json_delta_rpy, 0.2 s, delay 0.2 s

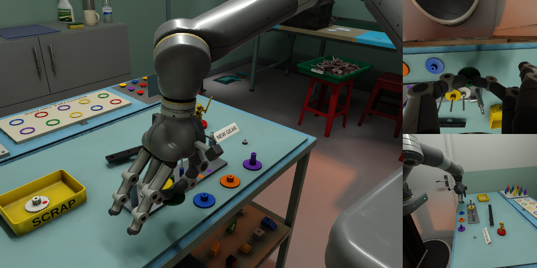R 445 206 83, 0 9 -100, -9 99 9, 7, tips 0 -18 157, 30 106 171, 0 13 159, -30 107 170. Base. Camera 34 471 493, 68 -55 -49, -62 -79 3

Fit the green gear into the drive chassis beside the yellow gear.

{"arm": {"position": {"x": 24.1, "y": -15.0, "z": 7.8}, "rotation": {"roll": 0.1, "pitch": -0.3, "yaw": -19.8}, "grip": 0.00, "thumb": {"thumb_x": 0.0, "thumb_y": -1.6, "thumb_z": 0.5}, "index": {"index_x": 0.0, "index_y": 0.6, "index_z": -1.0}, "middle": {"middle_x": 0.0, "middle_y": 2.2, "middle_z": 0.9}, "ring": {"ring_x": 0.0, "ring_y": -1.1, "ring_z": 0.4}}}
